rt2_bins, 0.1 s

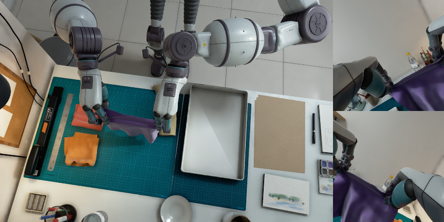R 739 -150 245, 42 18 -89, 90 3 44, 0, tips 23 48 154, 30 65 156, 6 60 154. L 739 46 265, 43 0 -90, -90 0 -43, 0, tips 21 -49 154, 30 -64 155, 6 -62 155. Base. Camera 924 79 1038, -29 -3 -96, -14 99 1

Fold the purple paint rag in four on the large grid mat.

0 130 128 125 128 129 128 255 128 128 128 128 128 128 128 128 128 131 128 125 127 130 128 255 128 128 128 128 128 128 128 128 128 128 128 128
